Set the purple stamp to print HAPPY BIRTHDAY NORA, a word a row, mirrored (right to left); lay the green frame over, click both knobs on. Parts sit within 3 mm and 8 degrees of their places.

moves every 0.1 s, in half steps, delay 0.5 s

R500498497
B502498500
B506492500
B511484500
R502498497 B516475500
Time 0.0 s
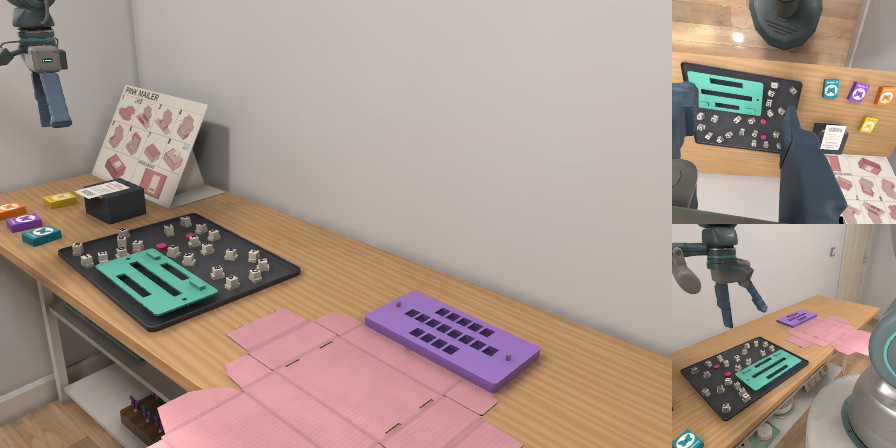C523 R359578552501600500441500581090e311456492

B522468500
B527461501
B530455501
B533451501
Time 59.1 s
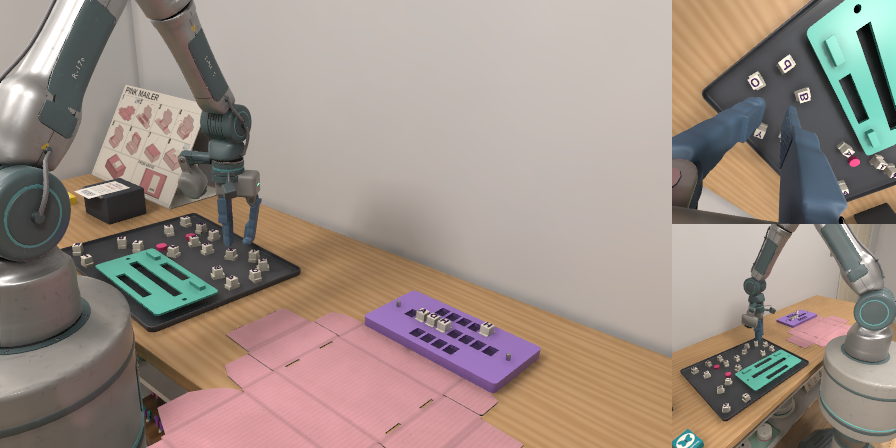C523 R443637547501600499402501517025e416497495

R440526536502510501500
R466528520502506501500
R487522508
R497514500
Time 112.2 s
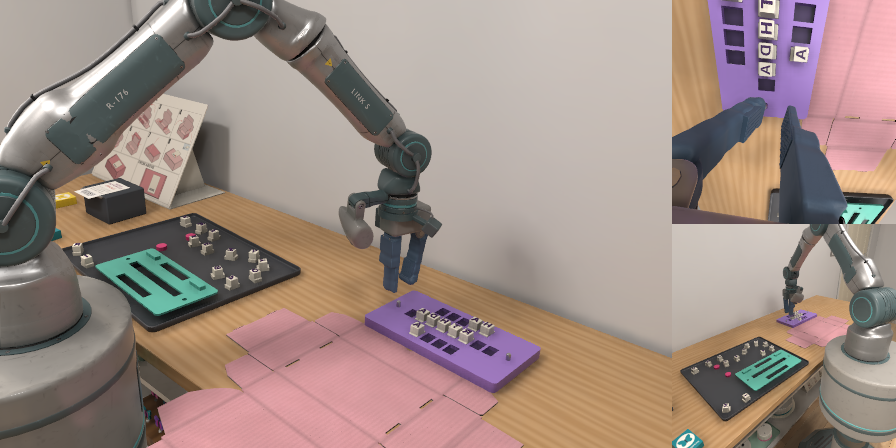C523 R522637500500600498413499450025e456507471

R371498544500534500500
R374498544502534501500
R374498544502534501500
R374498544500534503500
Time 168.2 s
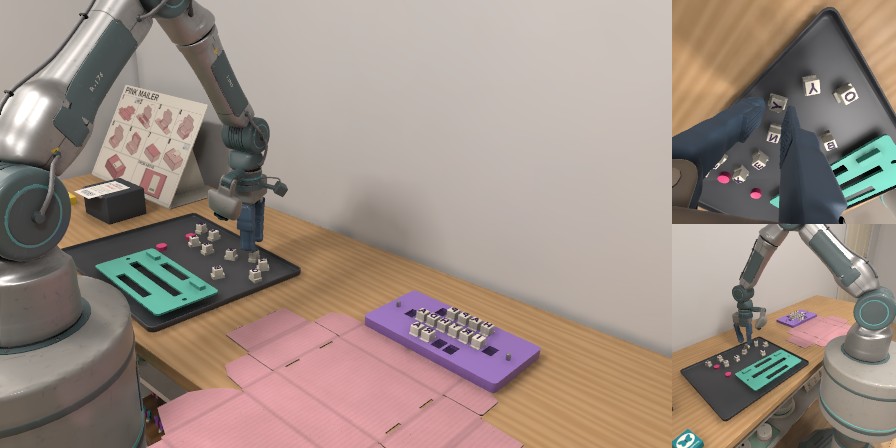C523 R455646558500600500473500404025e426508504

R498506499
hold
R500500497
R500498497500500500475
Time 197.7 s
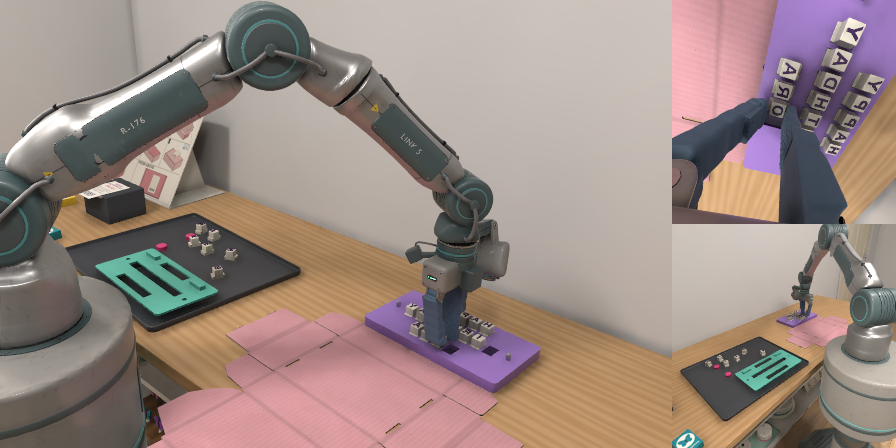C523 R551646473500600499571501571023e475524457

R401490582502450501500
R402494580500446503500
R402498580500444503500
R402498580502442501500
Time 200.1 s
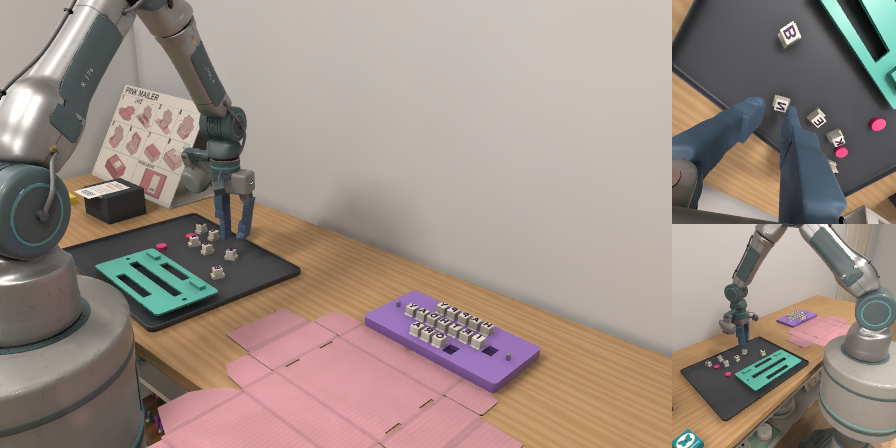C523 R442644563500600500404500529025e418507506

hold
hold
hold
hold
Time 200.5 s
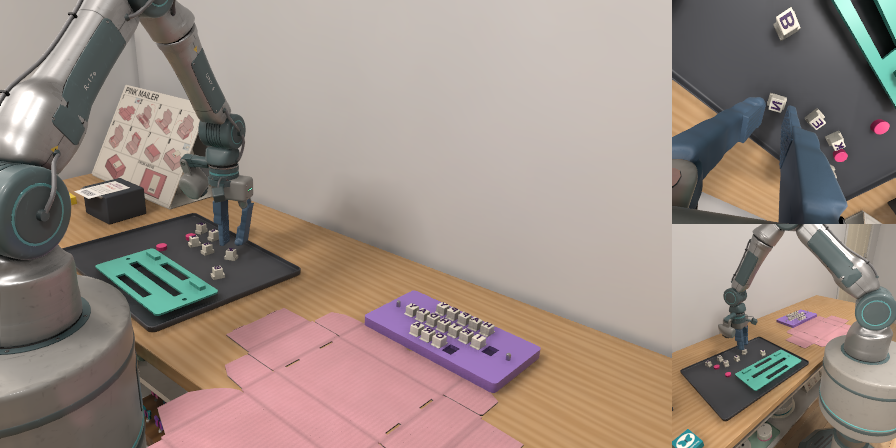C523 R442646564500600500404500529025e419508507

hold
R503496495
hold
hold
R500498497
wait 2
R497500500
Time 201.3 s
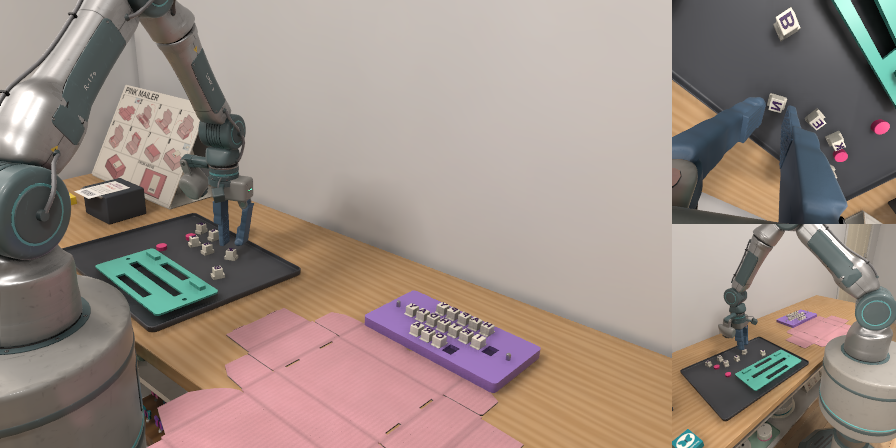C523 R442646564500600500404500529025e419508507

R496504502
R497508500
R500512497
R500516497
R500514497
R500510497
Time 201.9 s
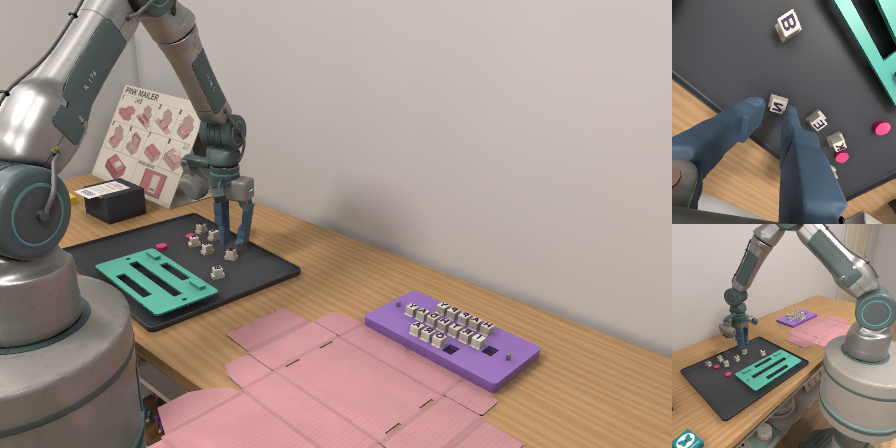C523 R442647564500600500404500529025e419509508

R500504497
R500502497
hold
R500498497500500500475
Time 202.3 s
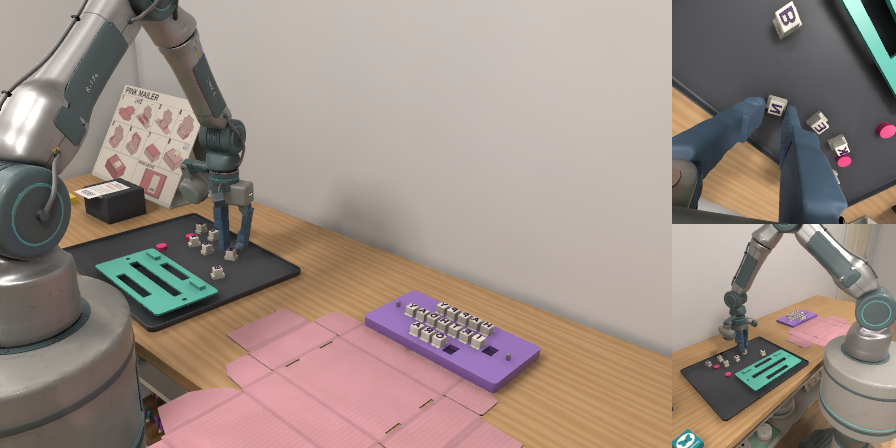C523 R442650564500600500404500529025e420511510

hold
hold
hold
hold
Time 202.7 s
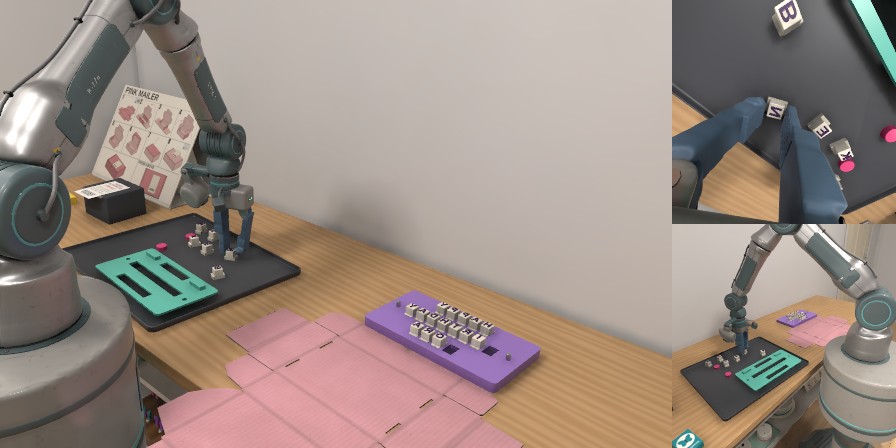C523 R442652564500600500404500529025e420511510

hold
hold
hold
R501482498
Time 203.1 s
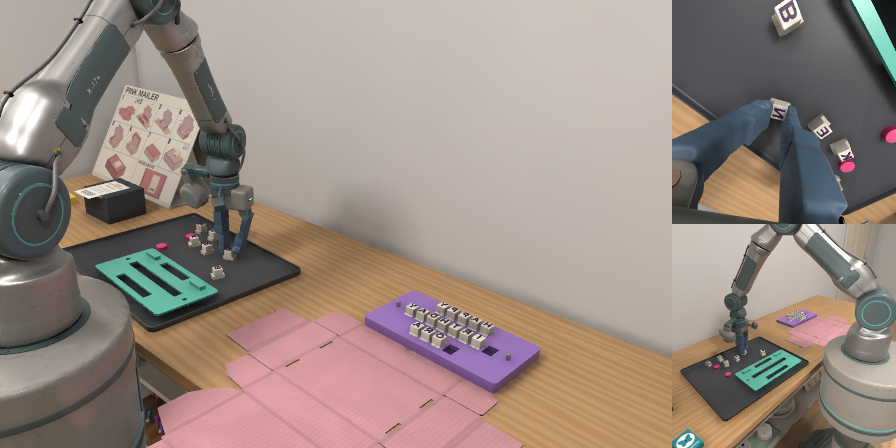C523 R442652564500600500404500529016e420511510

R501464498
R507440490500504500500
R518428481500512500500
R547432457500522500500
R575448435500530500500
R590468421500538500500
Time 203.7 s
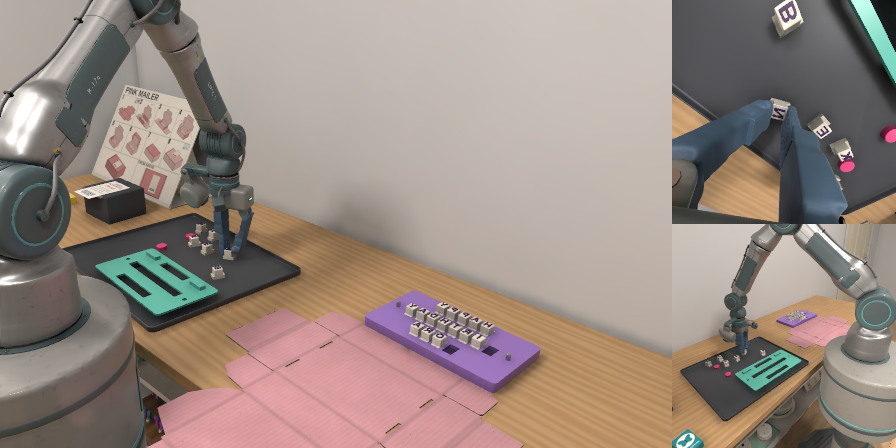C523 R442649564500600500404500529015e419509508

R591482420498542499500
R592492418498546499500
R594494419498550499500
R594496419498552499500
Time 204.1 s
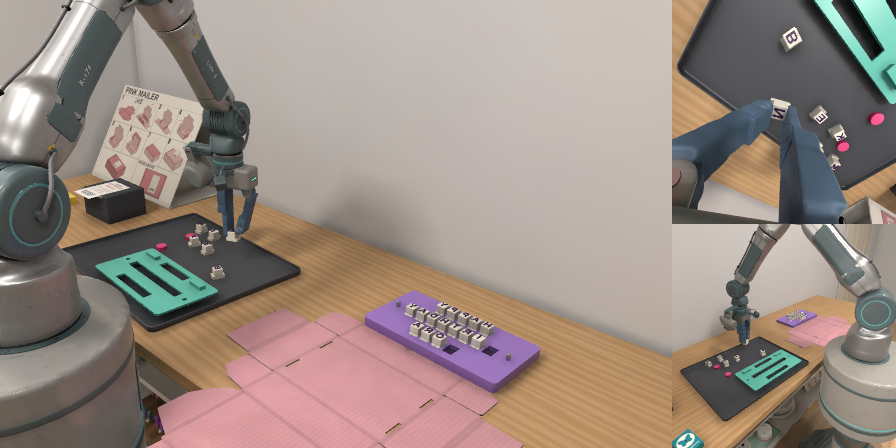C523 R449636558500600501408500540015e422501498

R591498420498554496500
R591500420498556496500
R591500420498558499500
R592498421498558499500
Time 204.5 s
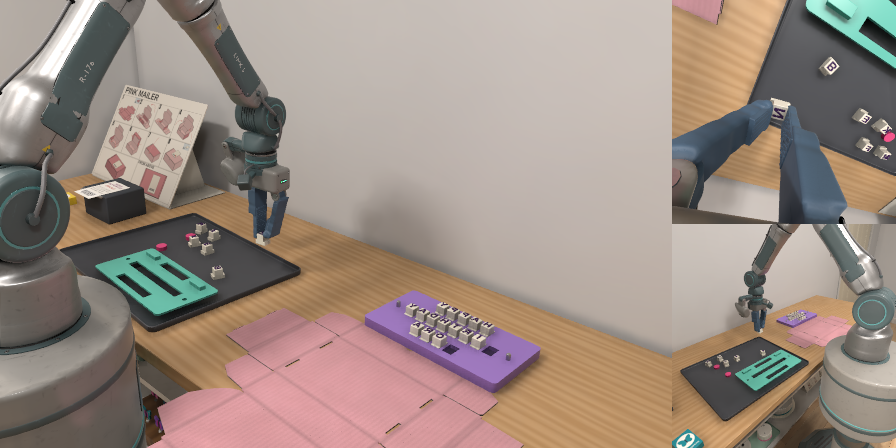C523 R470633541499600501426499567015e431498488

R592498421498558499500
R591498422500556497500
R590500421498556499500
R590498421497556498500
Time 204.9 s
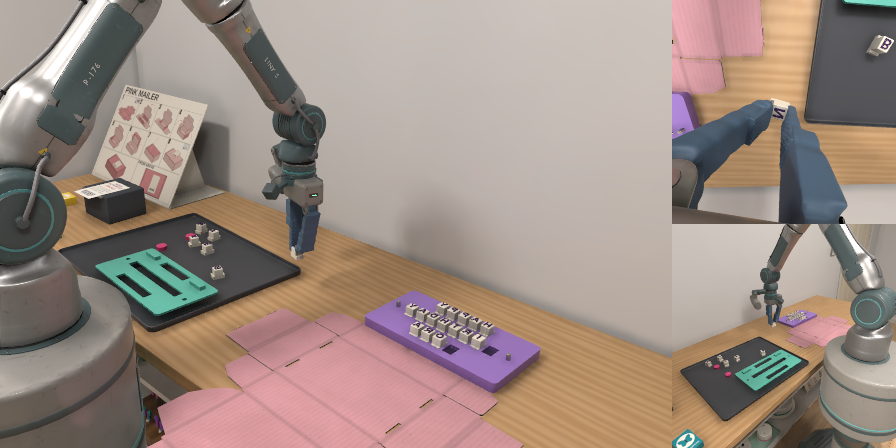C523 R490633524500600500459500591015e441499480

R592498421497554498500
R592498421500550497500
R592500421500548497500
R592502421498546499500
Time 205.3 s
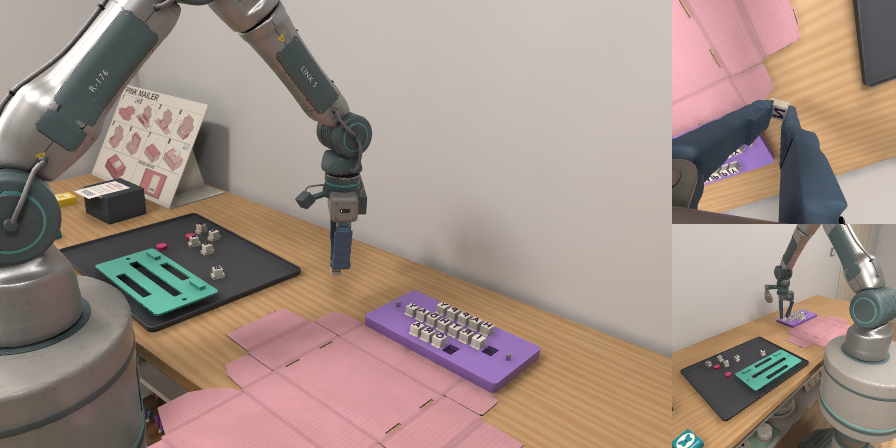C523 R510633507500600500501500600015e451502471

R591506422498542499500
R583514427500536497500
R571522437500528497500
R550526457498520499500
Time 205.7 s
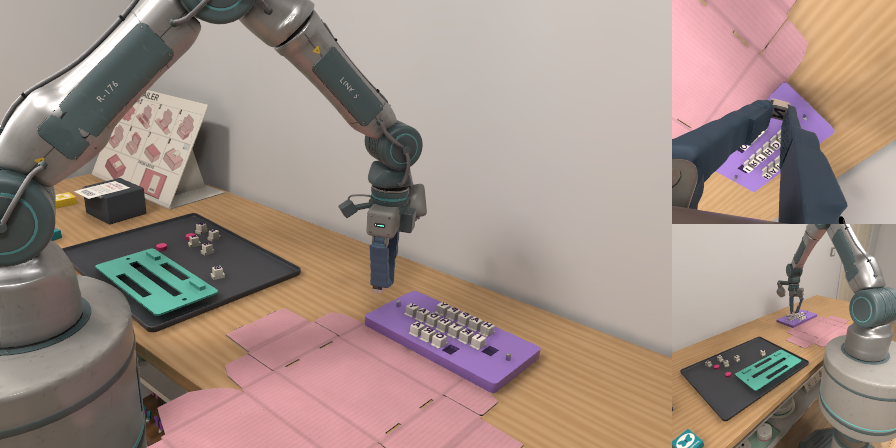C523 R530633489500600500540500592015e462509463

R529528476498512499500
R510522492
R500512500
R496504502
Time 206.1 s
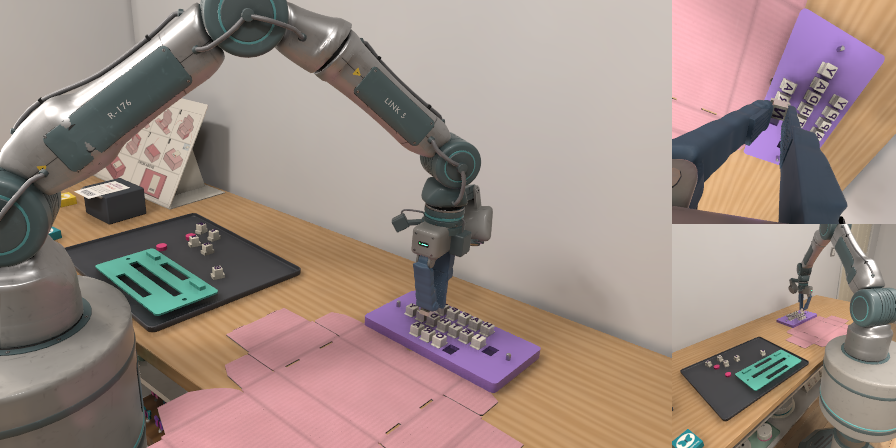C523 R549635473500600500565500576015e472519455

hold
R497500500
hold
hold
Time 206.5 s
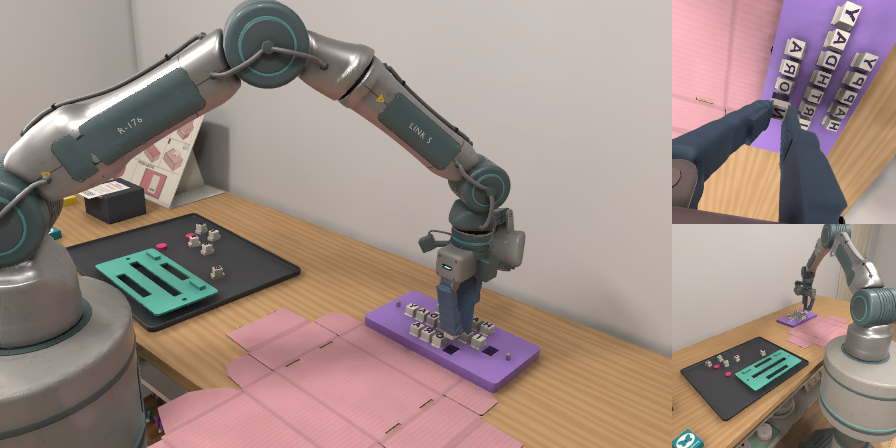C523 R555641468500600499571501571015e476524454

hold
hold
R497496500
R496496502
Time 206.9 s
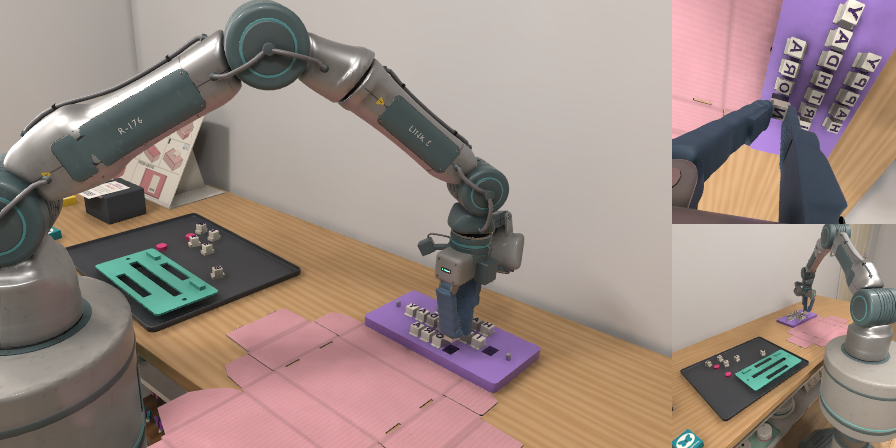C523 R555642468500600499571501571015e476525454

R495496504
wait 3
R498508499
R498518499
R498520499
